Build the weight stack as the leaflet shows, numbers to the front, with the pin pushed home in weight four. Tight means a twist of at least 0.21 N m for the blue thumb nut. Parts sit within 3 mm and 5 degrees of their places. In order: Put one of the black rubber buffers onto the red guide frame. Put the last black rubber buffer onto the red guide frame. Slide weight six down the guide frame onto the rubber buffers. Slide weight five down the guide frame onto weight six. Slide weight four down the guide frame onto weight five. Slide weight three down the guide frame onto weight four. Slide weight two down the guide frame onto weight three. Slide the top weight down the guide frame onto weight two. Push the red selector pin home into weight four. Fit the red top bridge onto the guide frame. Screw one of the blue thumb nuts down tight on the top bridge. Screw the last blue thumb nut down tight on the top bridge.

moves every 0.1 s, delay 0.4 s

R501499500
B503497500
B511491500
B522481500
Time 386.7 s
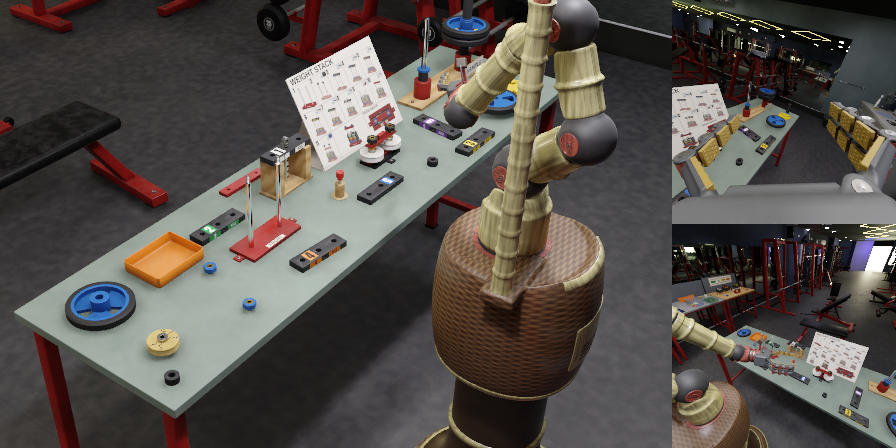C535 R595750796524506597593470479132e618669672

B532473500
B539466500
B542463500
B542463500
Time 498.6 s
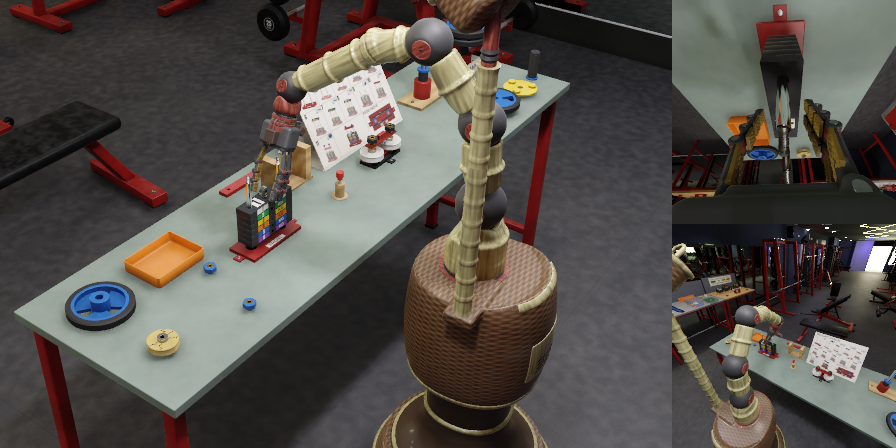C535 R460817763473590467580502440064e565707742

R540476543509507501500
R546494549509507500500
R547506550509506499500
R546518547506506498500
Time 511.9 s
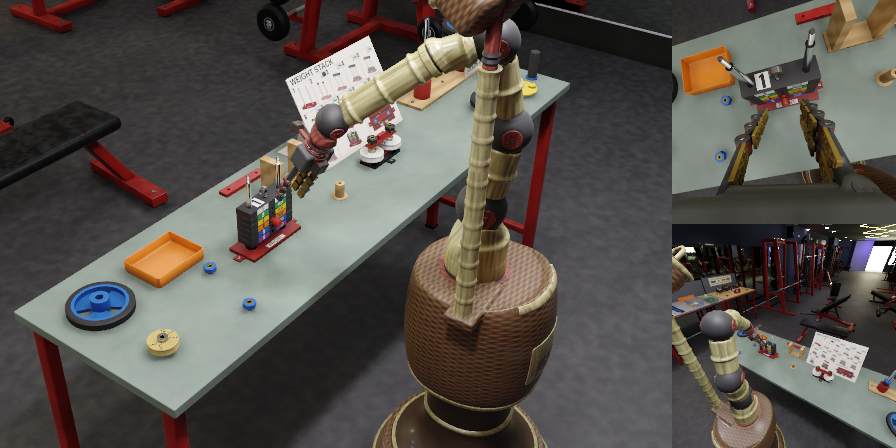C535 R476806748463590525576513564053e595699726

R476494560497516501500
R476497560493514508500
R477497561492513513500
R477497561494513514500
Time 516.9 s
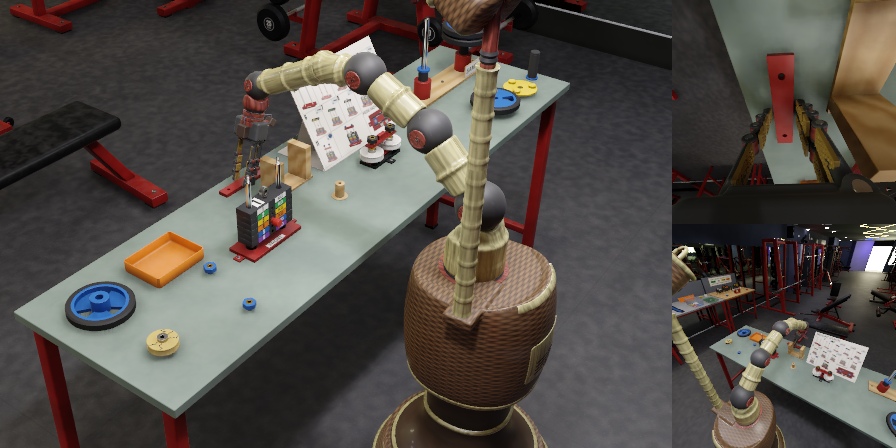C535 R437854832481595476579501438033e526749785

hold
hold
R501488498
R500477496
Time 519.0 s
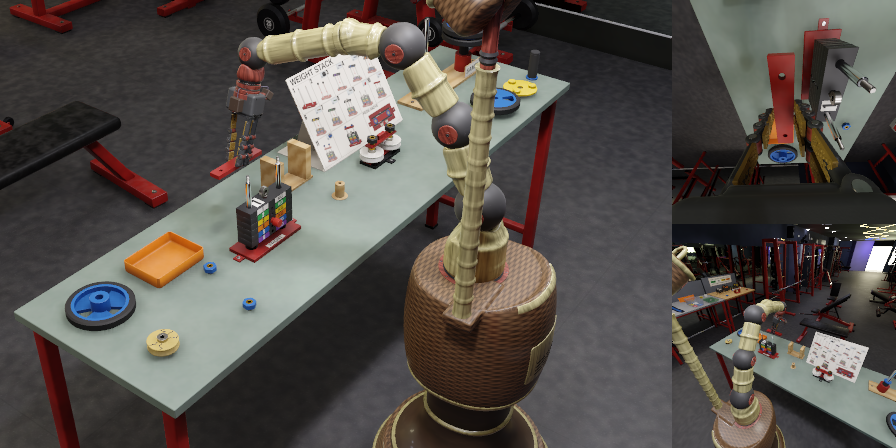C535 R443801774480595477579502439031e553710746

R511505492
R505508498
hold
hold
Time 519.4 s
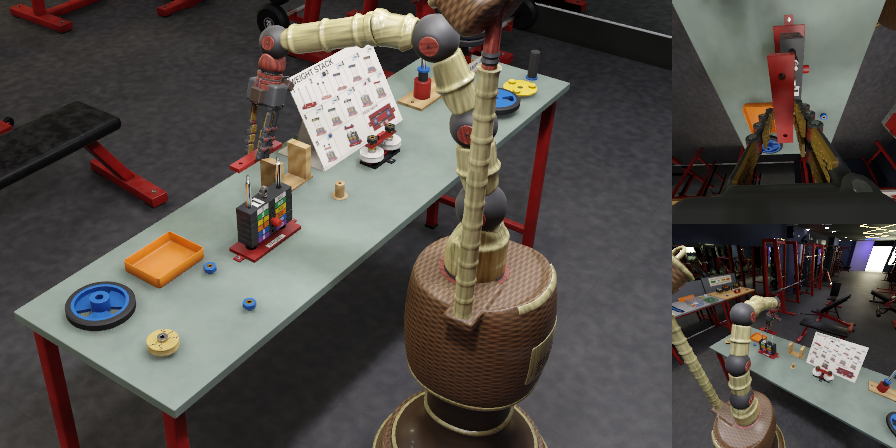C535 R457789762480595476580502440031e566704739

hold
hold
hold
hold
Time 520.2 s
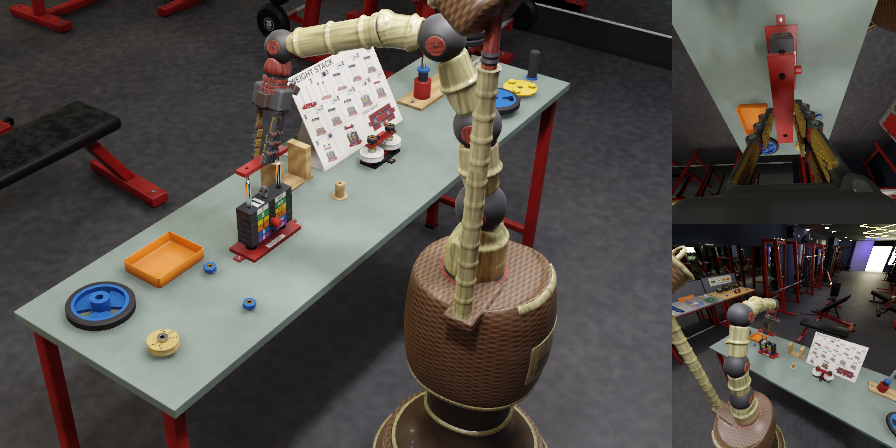C535 R458792760481595476580501440031e566704738

R502497501
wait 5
R502500500
R502504500
R502506500
R502505501
R502505501
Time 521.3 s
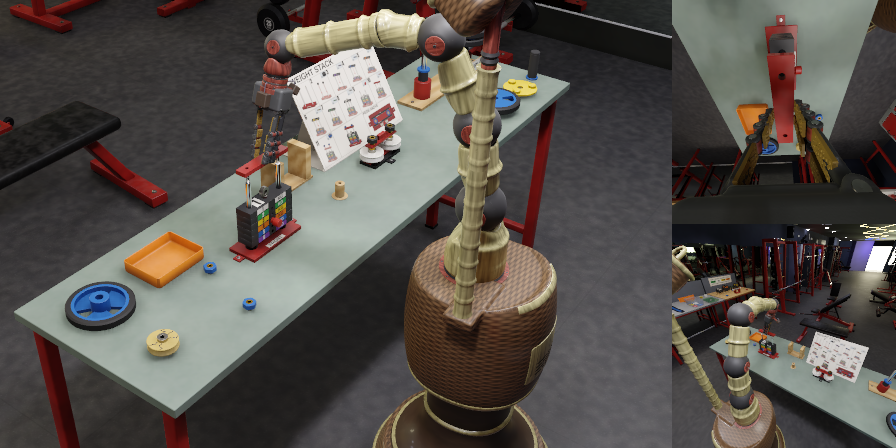C535 R458792761481595476580501440031e566704738

R502506501
R502507500
R502507500
R502504500
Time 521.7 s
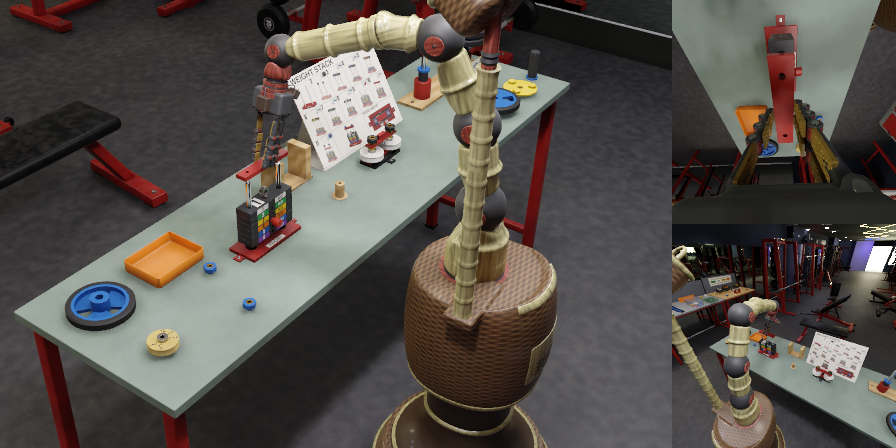C535 R459796761481595476580501440031e566705739

hold
hold
R501499500500499500514
hold
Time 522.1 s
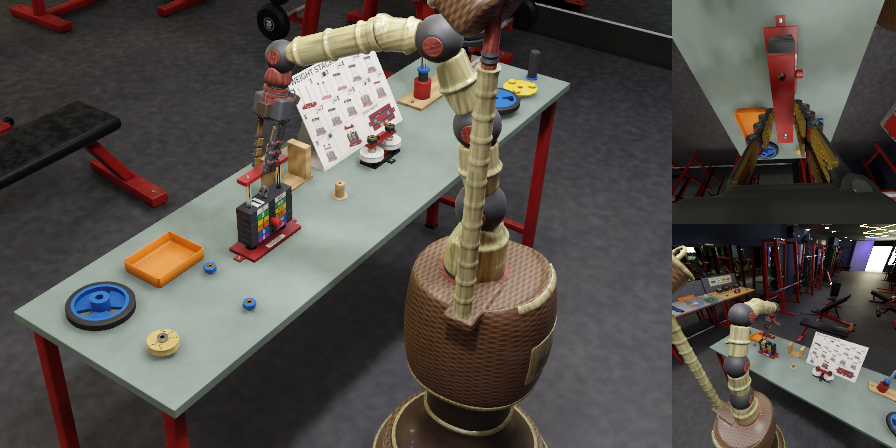C535 R459800761481595476580501440031e565705739

hold
hold
hold
hold
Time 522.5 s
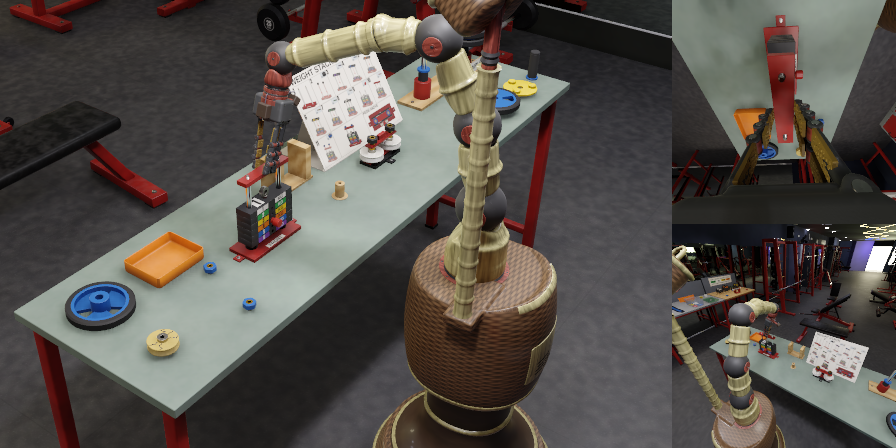C535 R459800761481595476580501441031e565705739

R502496501
R504486502
R505476499501500500504
R503475481507499503500
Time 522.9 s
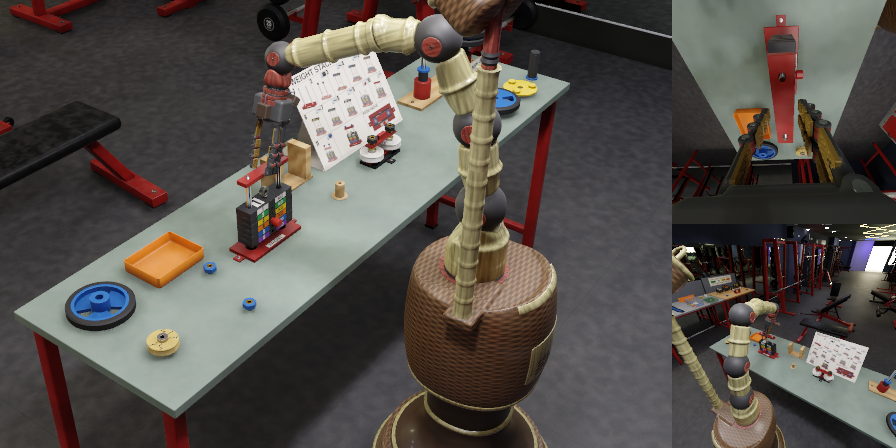C535 R458800760481595476581501441045e565705739

R500481458514497506507
R497491441516496509500
R494502437515496510508
R493515440511495510500
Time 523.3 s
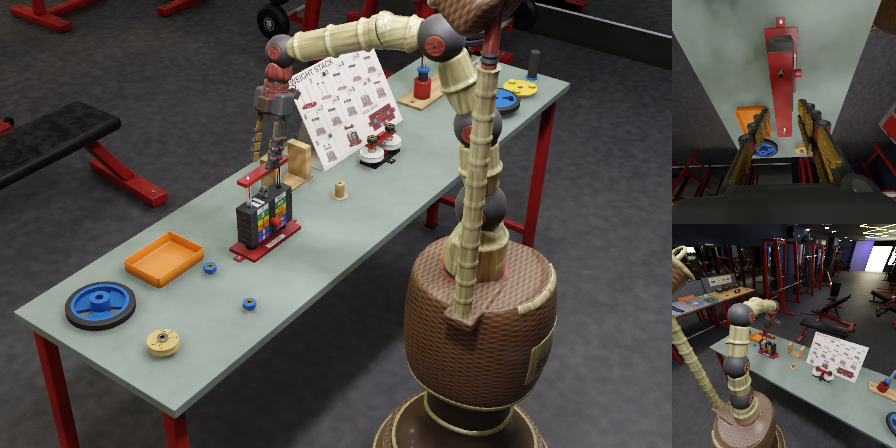C535 R459794759480596479581504441045e569703737

R493524443507494510500e506498489
R495534447504494508500e496500491
R496540451502493506500e486503491
R497548455500493502500e475507491
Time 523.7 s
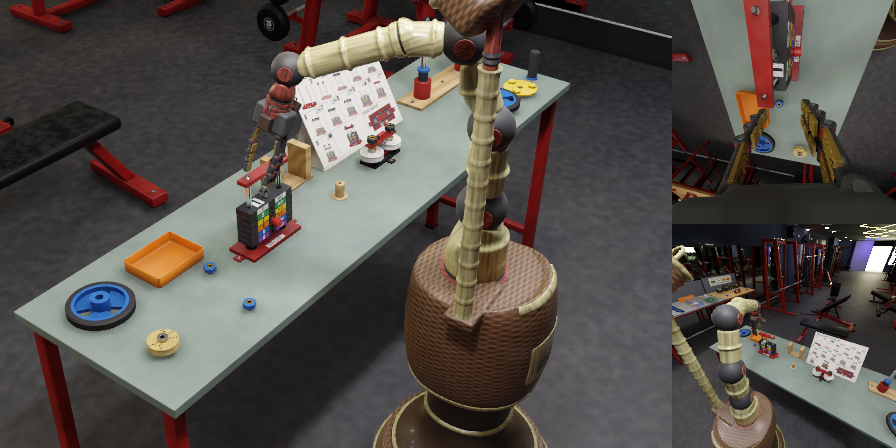C535 R457794733468595498582527449055e579701727

R498551458498493498500e466510490
R498552460498493492500e455514487
R498553462499493488500e446519484
R498552464501494484500e442523480
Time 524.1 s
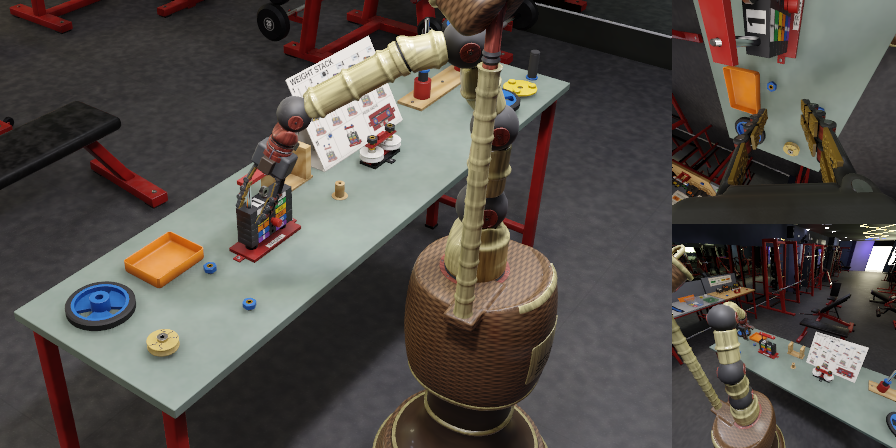C535 R454810712461592499584536458055e575702723

R500549466502494482500e440528478
R500538473504495481500e445529478
R501525481504497483500e453528481
R501511491502498489500e471519489
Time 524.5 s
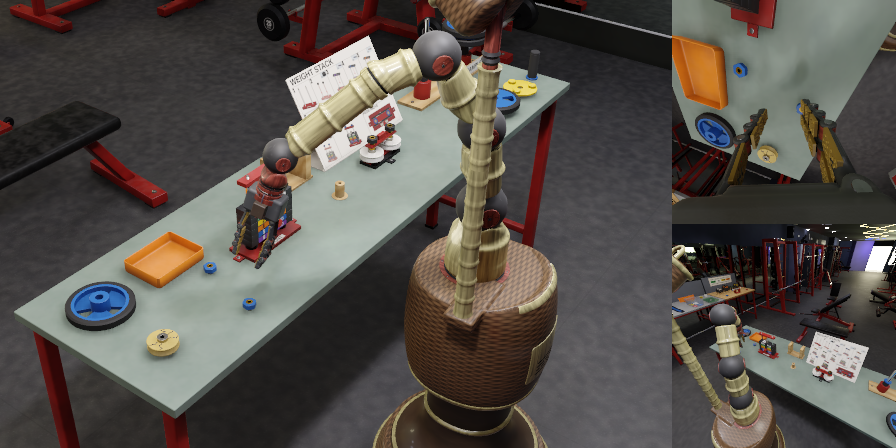C535 R452832696476597496592522466055e556709717

R502503498e487509495
R502497501500500500500e495503498
Re496502498
R501499500
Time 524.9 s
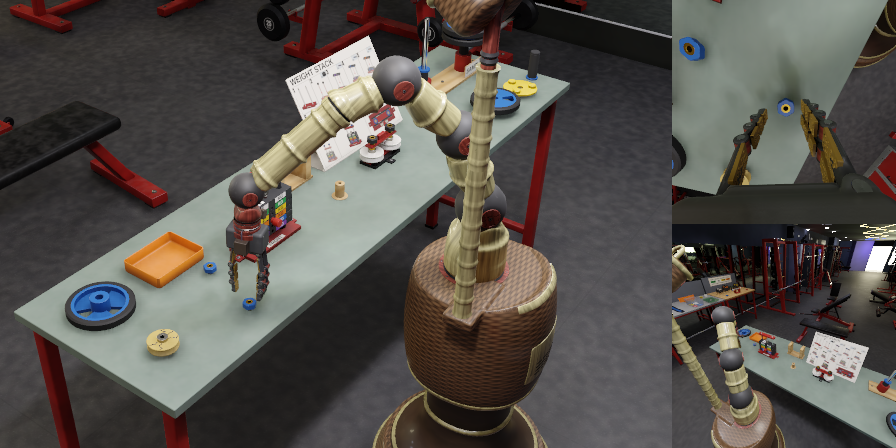C535 R452845687499600501596501472055e538719710

hold
hold
hold
R501505500500500500495
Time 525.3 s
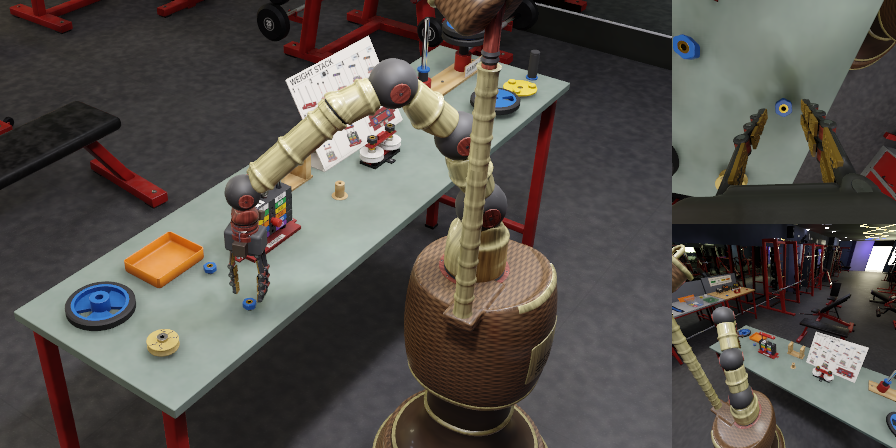C535 R452845687499600501596501472055e538719709

R501513500500500500490
R501517500
R501514500500500501486
R502512501
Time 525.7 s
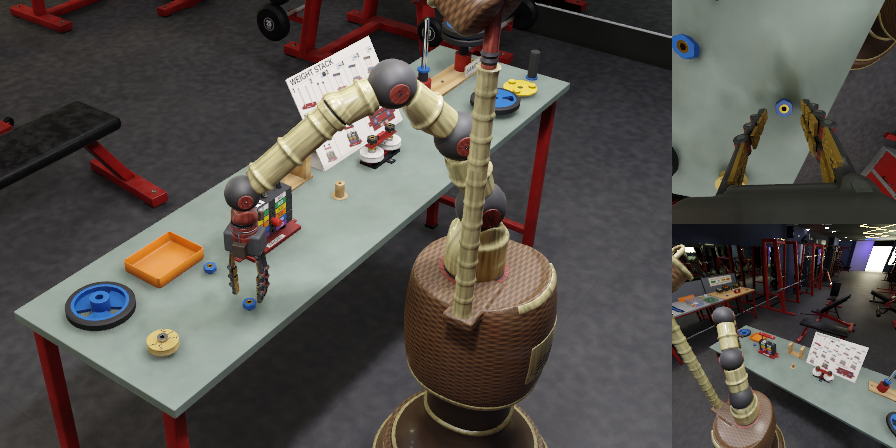C535 R452845687499600501596501472055e537719709

R502510501
R501505500
R501501500
hold
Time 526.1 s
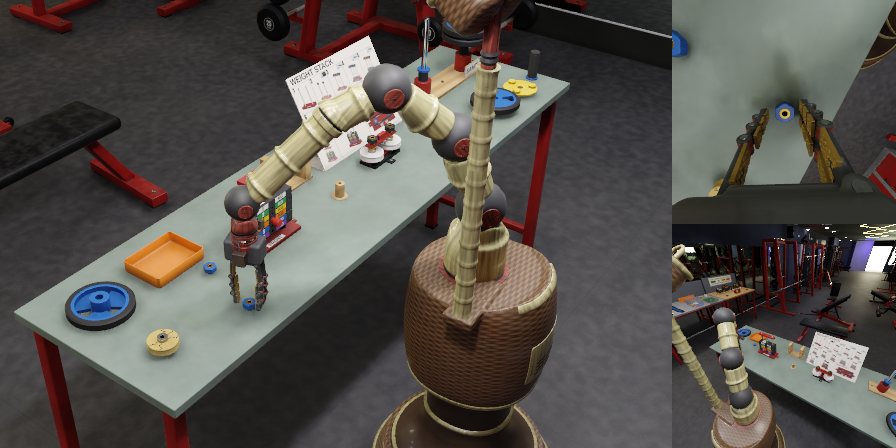C535 R452853687499600501596501472041e535721709

R502498501499500500485
hold
R501498500500500500500
hold
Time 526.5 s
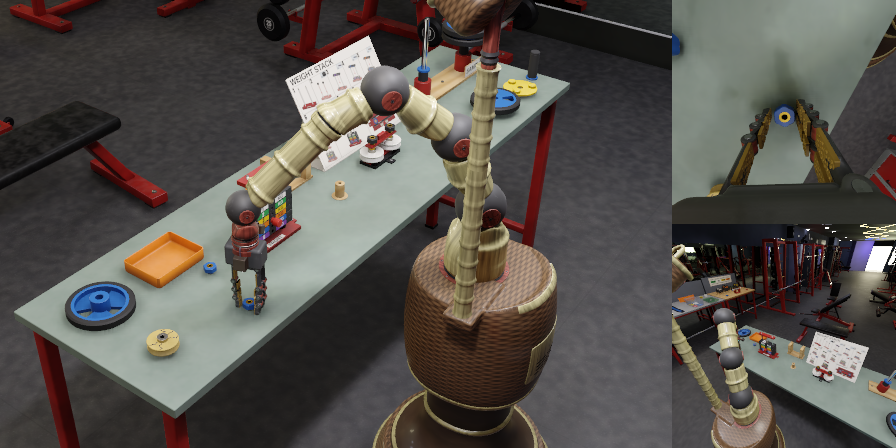C535 R452855687499600501596501472041e534722708

hold
hold
hold
hold
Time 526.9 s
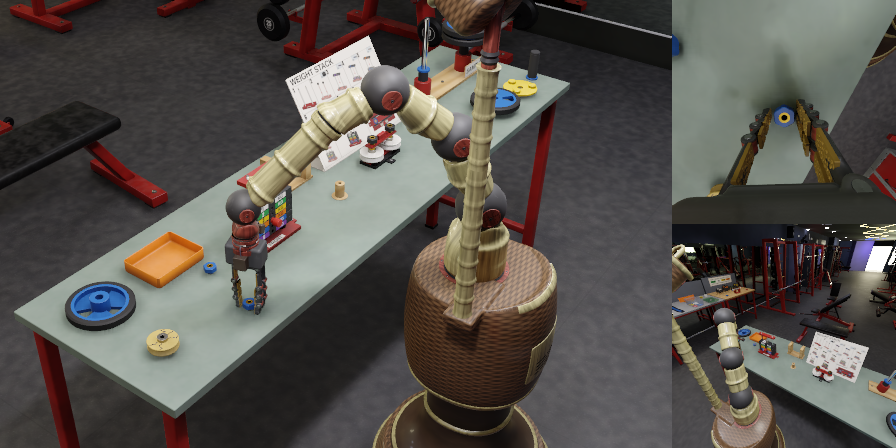C535 R452854687499600501596501472037e534722708

R501498501500500500494
hold
R501498500
hold
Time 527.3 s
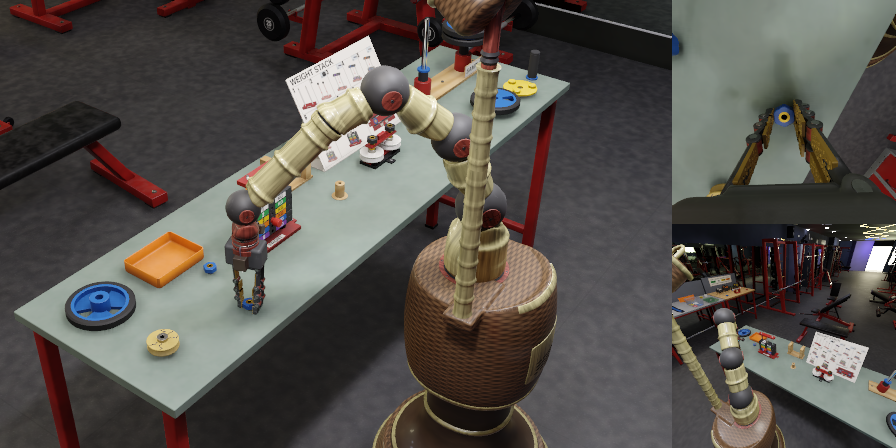C535 R452855687499600501596501472030e534722708

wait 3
R502488501500499500500
R502478502500498500500
R501468506500495501500
R501464511500490500500
R499456519500483500500
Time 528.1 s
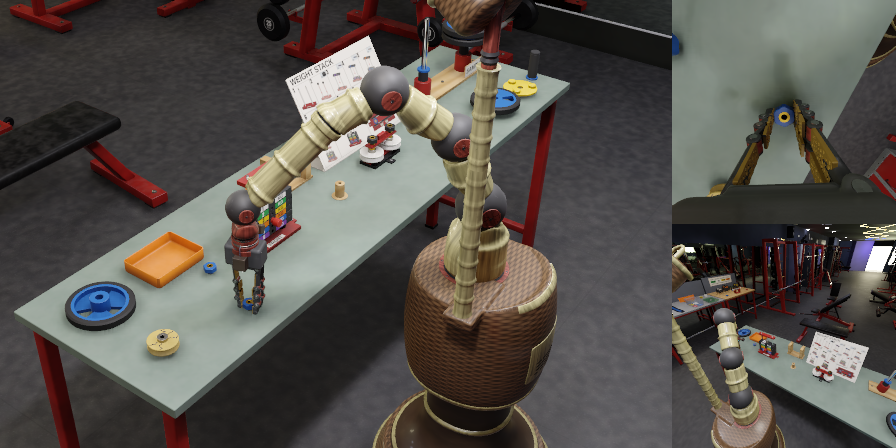C535 R452854687499600501596501472030e534722709

R499450526500477499500
R499445530500473500500
R499444532500471500500
R499444532500471500500
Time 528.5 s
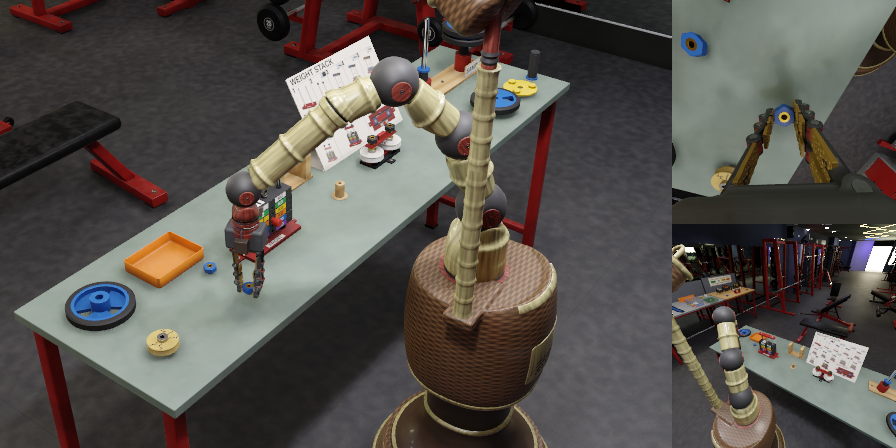C535 R452839691499600501599501486030e541716712

R499445533500471499500
R499448537501471499500
R499451541501470500500
R498456546500469500500
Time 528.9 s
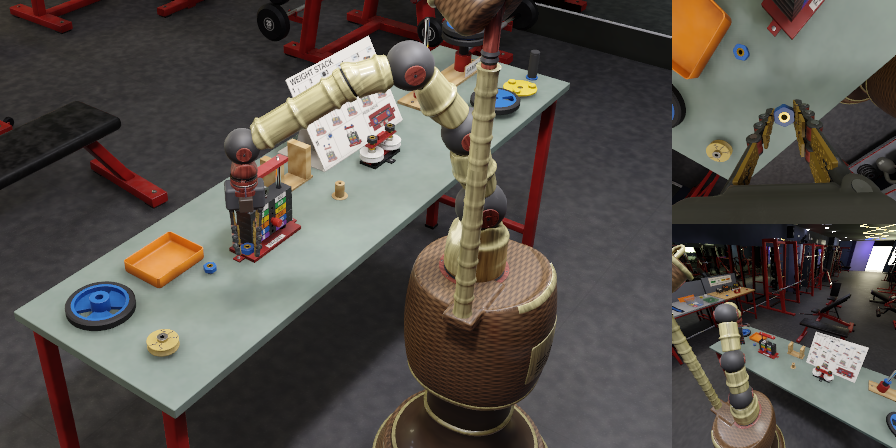C535 R451817704498600500597502526030e549710719

R498463550500469500500
R498474554501471500500
R499483554501473500500
R499491545501478500500
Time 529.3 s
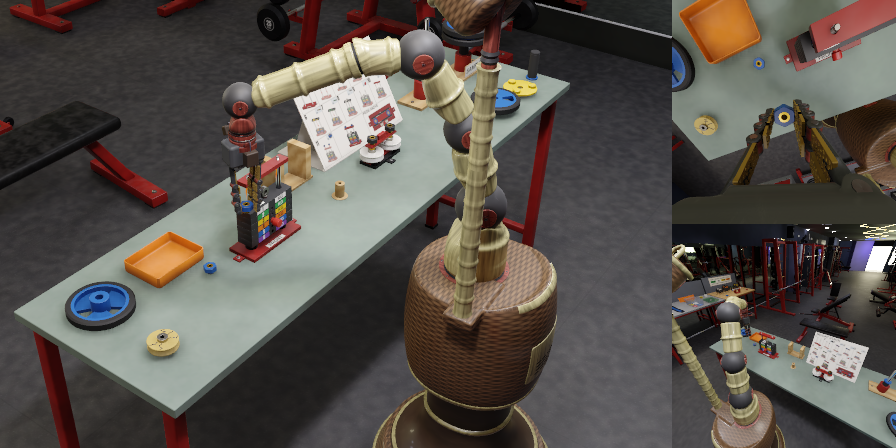C535 R450797721499600500577501564030e554707724

R500498534501484500500
R500507520501491500500
R501511510500495500500
R502509503
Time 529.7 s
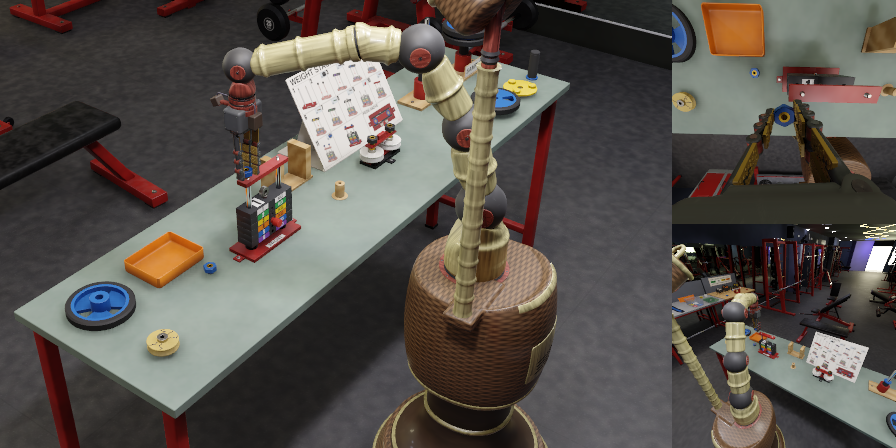C535 R449790742499600500548501588030e553707731

R502502501
hold
hold
hold
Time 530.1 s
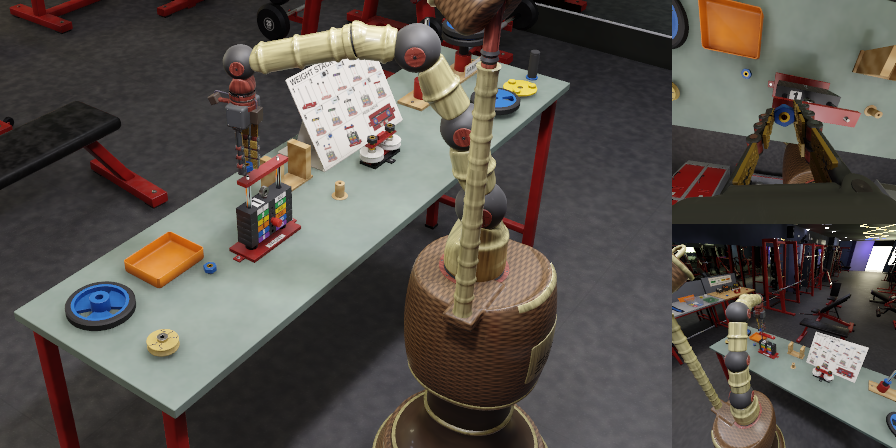C535 R449794748499600500539500592030e552708732

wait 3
R502501500500498500500
R503503500500497500500
R503505500
R502504500
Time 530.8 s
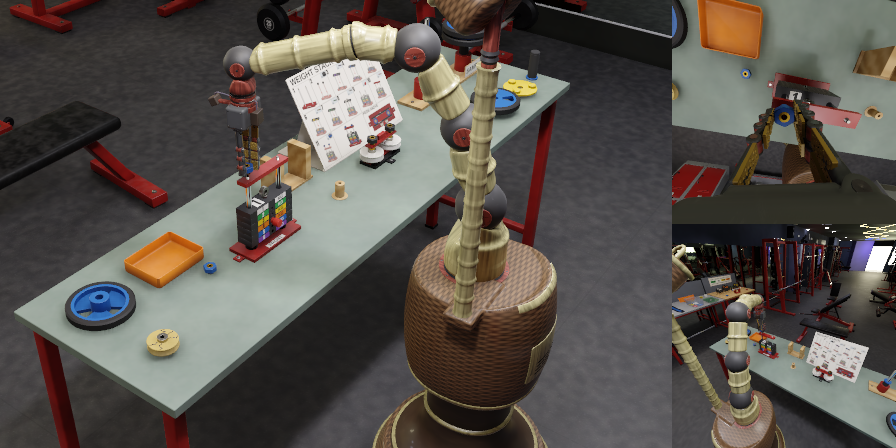C535 R449794748499600500539500592030e552708732

R502504500
R502504500500503500500
R502502500500523500500
R502502500500544500500
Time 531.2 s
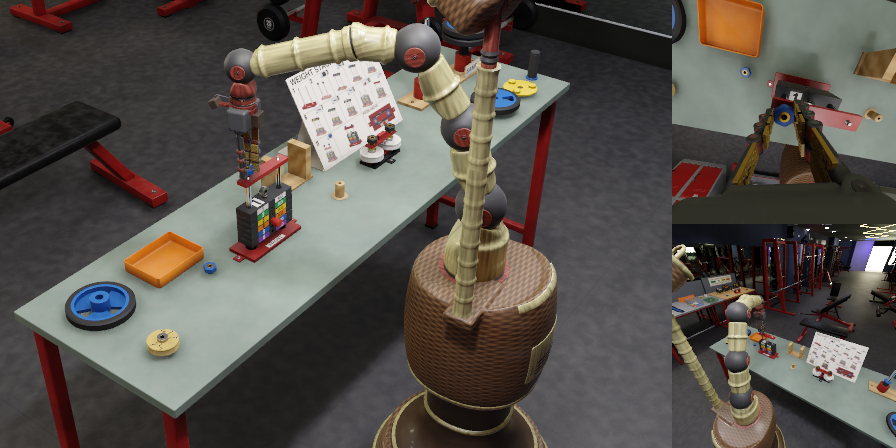C535 R449796748499600500537500593030e552708732

R502502500500556500500
R502502500500559500500
R502502500500559500500
R502501500500559500500
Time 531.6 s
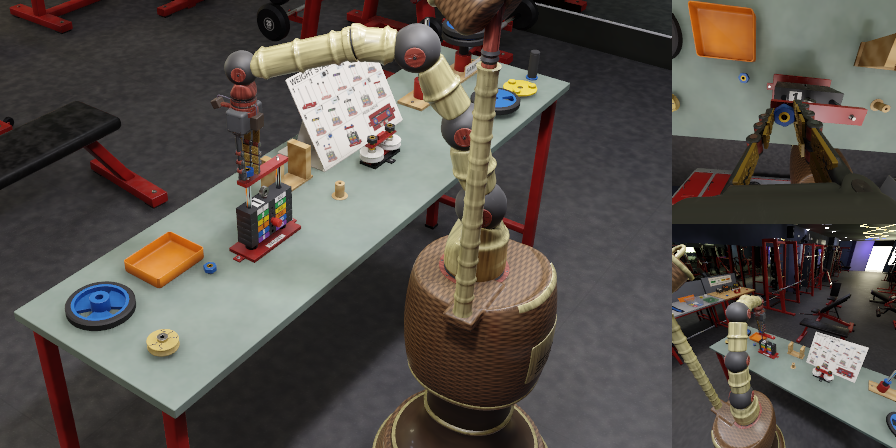C535 R449796748499600501563500578030e552708732

R502501500500559500500
R502501499500559500500
R502501499500559500500
R502501499500559500500
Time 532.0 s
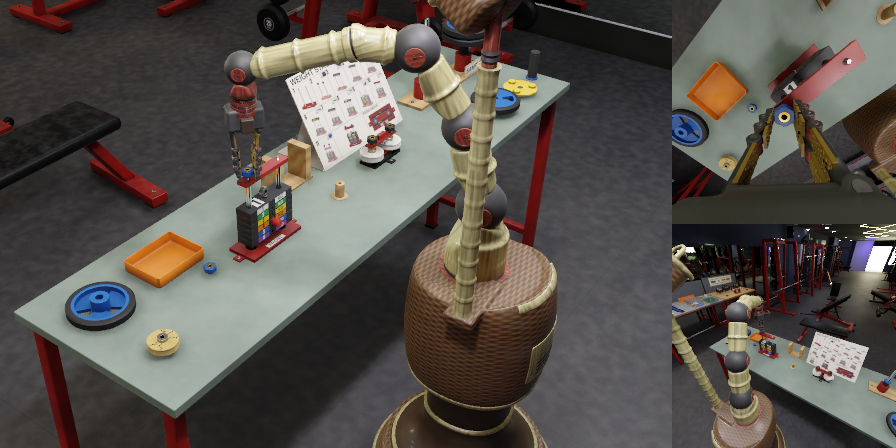C535 R449797748499600501600501506030e552708732

R502501499500559500500
R502501499500559500500
R502501499500559500500
R502501499500559501500
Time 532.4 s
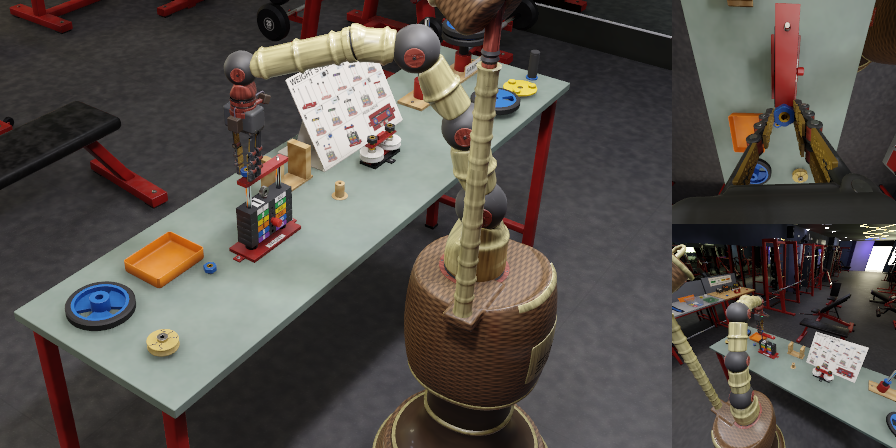C535 R449797748499600501572501430030e552708732

R502501499500559501500
R502501499500559500500
R502501499500559500500
R502501499500559500500
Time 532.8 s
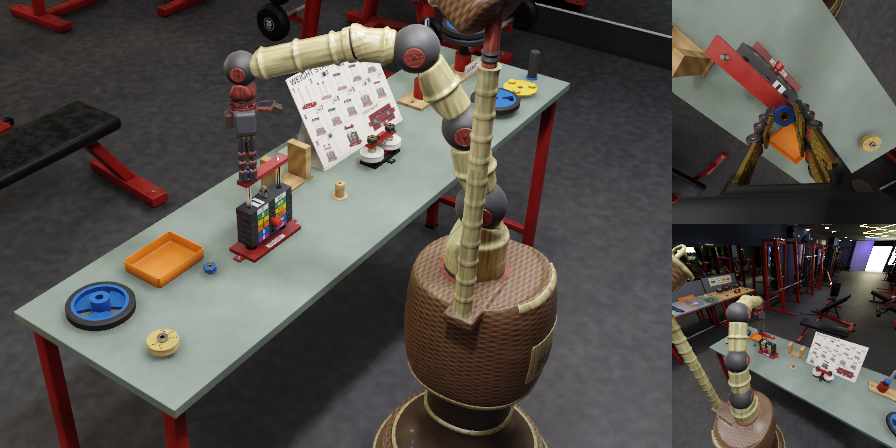C535 R449797748499600501497501400030e552708732

R502501499500559500500
R502501499500559500500
R502501499500559500500
R502501499500559500500
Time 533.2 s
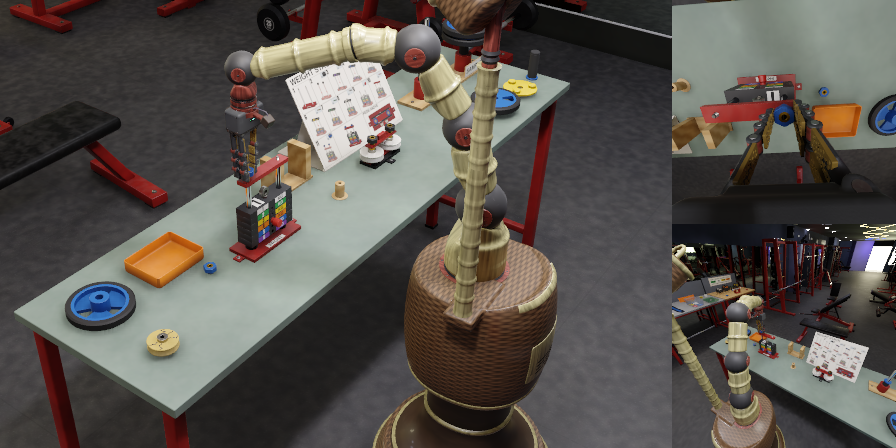C535 R449797748499600501424500435030e552708732

R502501499500559500500
R502501499500560500500
R502501499500560500500
R502501499500559500500
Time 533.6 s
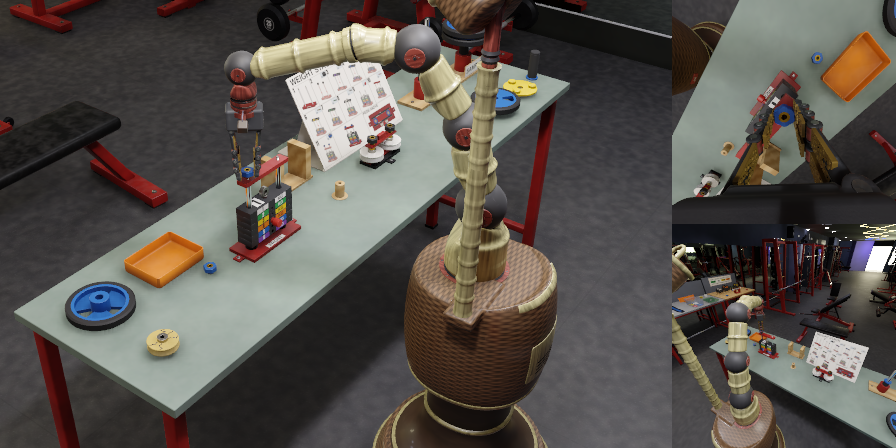C535 R449797748499600501401499513030e552708732

R502501499500559500500
R502501499500555500500
R502501499500536500500
hold
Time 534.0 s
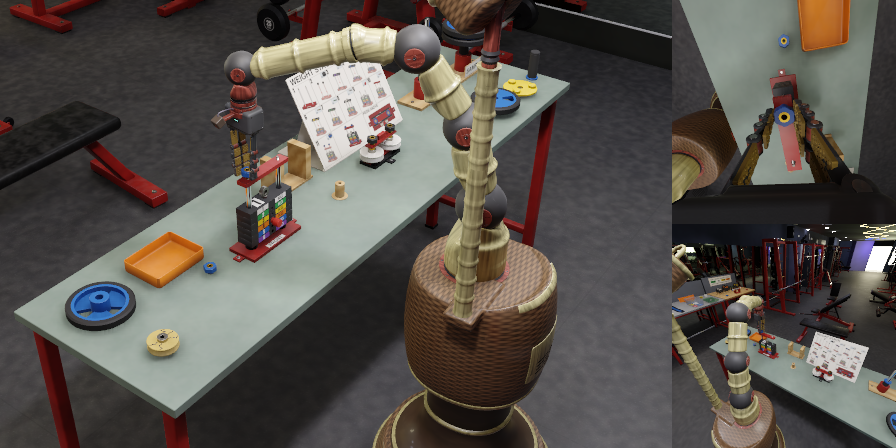C535 R449797748499600500443499582030e552709732

R502500500500503500500
hold
R502501500500501500511
hold
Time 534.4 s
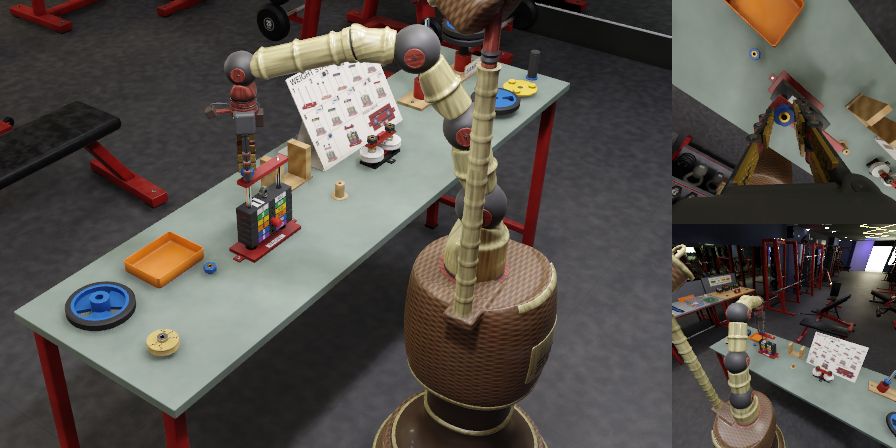C535 R449797748499600500492500600030e552709732

R502501499500500500500
hold
hold
R502497501
R502497501500496500500
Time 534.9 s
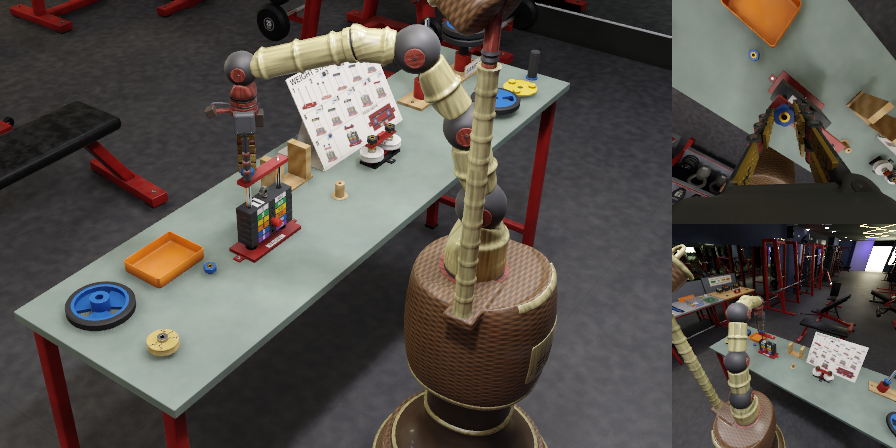C535 R449797748499600500492500600033e552709732

R501497501500478500500
R501496501500457500500
R501496501500446500500
R502497500500444500500
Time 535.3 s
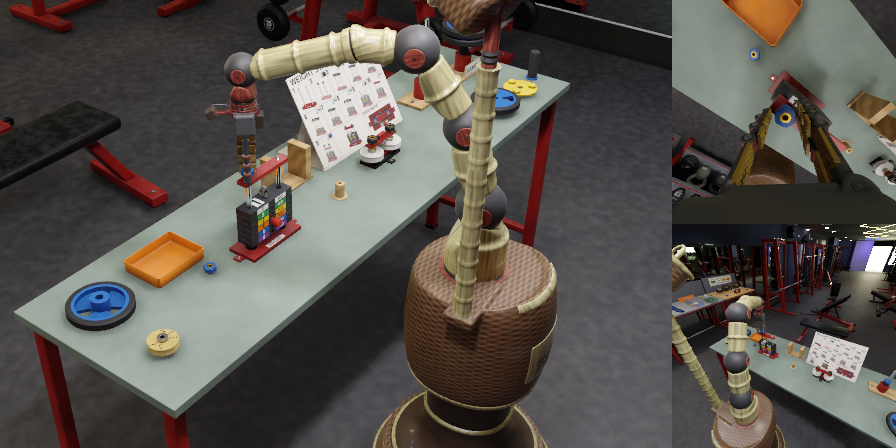C535 R449797748499600500492500600041e552709732

R502498500500444500500
R502499500500444500500
R502499501499444500500
R502499501499443500500
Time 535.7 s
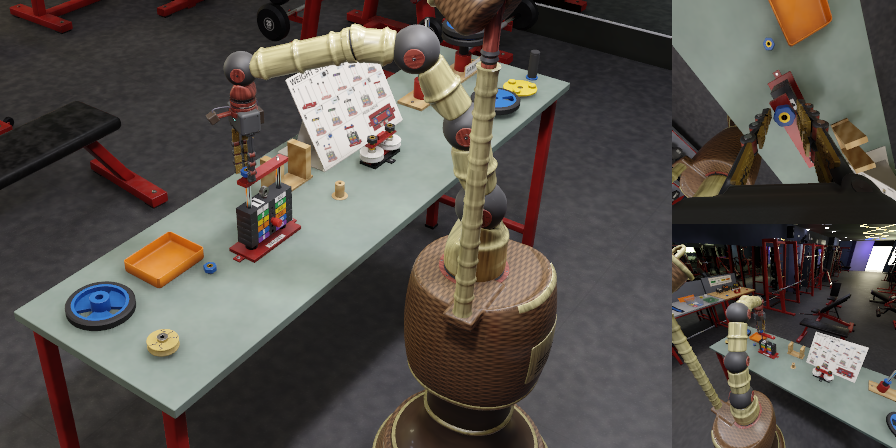C535 R449797748500600501437499578041e552709732

R501498501500443500500
R501498500500444500500
R502498500500444500500
R502499501500444500500
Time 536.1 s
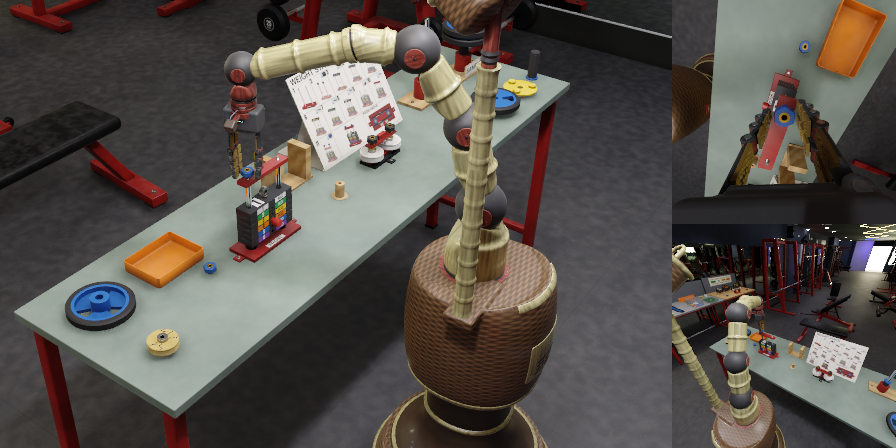C535 R449797748499600500400499509041e552709733

R502498501500444500500
R501498500500444500500
R501498500500444500500
R501499500500443500500
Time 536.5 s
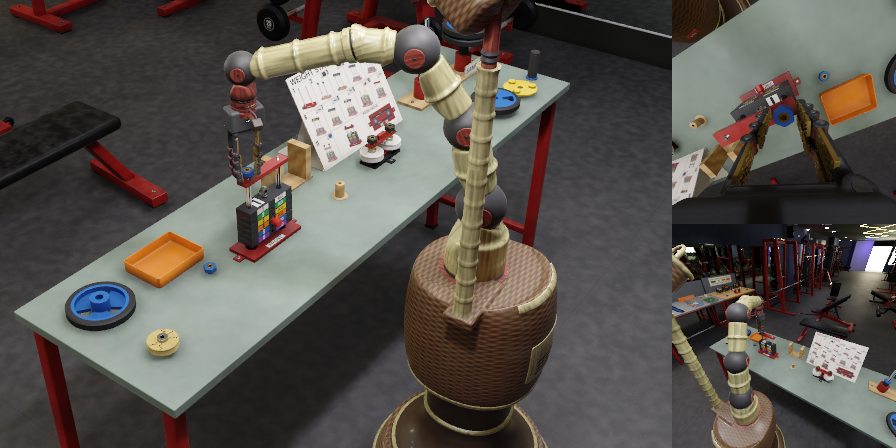C535 R449797748499600501425500434041e552709732

R502498500500443500500
R502498500500444500500
R502498500500444500500
R501498500500444500500
